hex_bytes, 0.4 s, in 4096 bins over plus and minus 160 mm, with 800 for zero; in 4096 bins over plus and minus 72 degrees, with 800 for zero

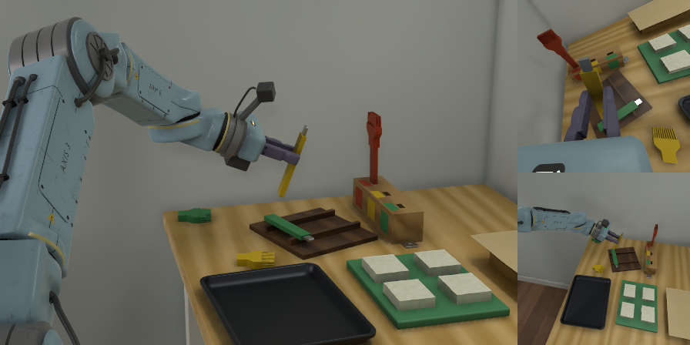R 46 385 1284, 90 39 18, 14 13 -98, 18. Camera 528, 0 31 95, 100 1 0

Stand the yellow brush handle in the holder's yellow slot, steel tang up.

A6885FBBA82B8E5799FFF
